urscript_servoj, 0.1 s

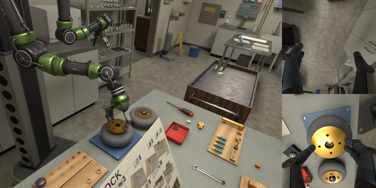R joints -5 11 82 -22 -59 -145, 591 -213 104, -1 -1 -100, -91 42 0, 75, tips 0 -45 145, 12 48 147, -12 48 147. L joints 63 -8 118 -43 -111 -86, 164 551 193, 4 13 -99, -98 17 -1, 126, tips 0 75 145, 12 -74 147, -12 -74 147. Torso joints 845. Base. Camera 781 -837 648, -14 85 -50, 97 23 12
servoj([-0.0843, 0.1880, 1.4358, -0.3871, -1.0335, -2.5339]) # right
rq_move(102) # right
set_thumb([0.000, -0.045, 0.145]) # right
set_index([0.012, 0.048, 0.147]) # right
set_middle([-0.012, 0.048, 0.147]) # right
servoj([1.0975, -0.1318, 2.0628, -0.7460, -1.9292, -1.4930]) # left
rq_move(0) # left
set_thumb([0.000, 0.075, 0.145]) # left
set_index([0.012, -0.074, 0.147]) # left
set_middle([-0.012, -0.074, 0.147]) # left
set_torso([0.845])
set_base([0.000, 0.000, 0.0000])

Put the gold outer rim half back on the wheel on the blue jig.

servoj([-0.0829, 0.1898, 1.3859, -0.3942, -0.9968, -2.5175]) # right
rq_move(133) # right
set_thumb([0.000, -0.002, 0.132]) # right
set_index([0.012, 0.011, 0.140]) # right
set_middle([-0.012, 0.011, 0.139]) # right
servoj([1.0926, -0.1303, 2.0652, -0.7490, -1.9352, -1.4928]) # left
set_torso([0.844])
